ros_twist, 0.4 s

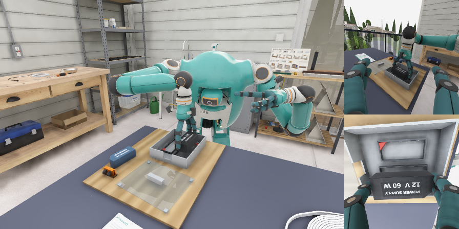R 444 -138 72, 7 7 -100, -92 40 -4, 118, tips 0 -67 146, 12 68 147, -12 68 147. L 413 86 231, 19 -98 -7, -98 -20 5, 126, tips 0 75 145, 12 -74 147, -12 -74 147. Camera 1139 -125 454, -92 -9 -37, -9 100 0

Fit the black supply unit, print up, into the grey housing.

right_twist: {linear: {x: 0.000, y: 0.000, z: -0.041}, angular: {x: 0.01, y: 0.01, z: 0.00}}
right_gripper: {position: 0.103}
right_thumb: {thumb_x: 0.000, thumb_y: 0.000, thumb_z: 0.000}
right_index: {index_x: 0.000, index_y: 0.000, index_z: 0.000}
right_middle: {middle_x: 0.000, middle_y: 0.000, middle_z: 0.000}
left_twist: {linear: {x: 0.000, y: 0.000, z: 0.000}, angular: {x: 0.00, y: 0.00, z: 0.00}}
left_gripper: {position: 0.126}
left_thumb: {thumb_x: 0.000, thumb_y: 0.000, thumb_z: 0.000}
left_index: {index_x: 0.000, index_y: 0.000, index_z: 0.000}
left_middle: {middle_x: 0.000, middle_y: 0.000, middle_z: 0.000}
